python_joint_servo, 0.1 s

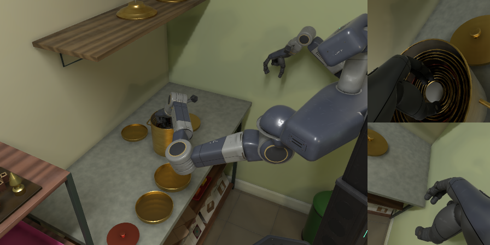R joints 53 79 -53 92 68 -91 14, 544 -269 288, 0 1 -100, 97 25 0, 54, tips 15 12 125, 24 81 125, 6 81 125, -10 40 66, -21 39 59. L joints 45 72 -79 72 53 -62 29, 647 268 115, 0 -1 -100, -100 -2 0, 40, tips 14 -18 125, 24 -73 125, 6 -74 125, -10 -43 56, -22 -42 51. Torso joints 525. Base. Camera -377 813 970, 69 -42 -58, -53 -85 -1
right.servo_j([0.931, 1.379, -0.929, 1.613, 1.188, -1.581, 0.242])
right.gripper.move(0.054)
right.move_thumb(0.015, 0.012, 0.125)
right.move_index(0.024, 0.081, 0.125)
right.move_middle(0.006, 0.081, 0.125)
right.move_ring(-0.010, 0.040, 0.066)
right.move_little(-0.021, 0.039, 0.059)
left.servo_j([0.785, 1.264, -1.371, 1.265, 0.921, -1.077, 0.514])
left.gripper.move(0.040)
left.move_thumb(0.014, -0.018, 0.125)
left.move_index(0.024, -0.073, 0.125)
left.move_middle(0.006, -0.074, 0.125)
left.move_ring(-0.010, -0.043, 0.056)
left.move_little(-0.022, -0.042, 0.051)
torso.move(0.525)
base.move(0.000, 0.000, 0.000)

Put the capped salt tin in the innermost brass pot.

right.move_thumb(0.015, 0.013, 0.125)
right.move_middle(0.006, 0.082, 0.125)
right.move_little(-0.021, 0.040, 0.059)
left.gripper.move(0.046)
left.move_thumb(0.014, -0.017, 0.125)
left.move_index(0.024, -0.076, 0.125)
left.move_middle(0.006, -0.077, 0.125)
left.move_ring(-0.010, -0.042, 0.059)
left.move_little(-0.022, -0.040, 0.054)
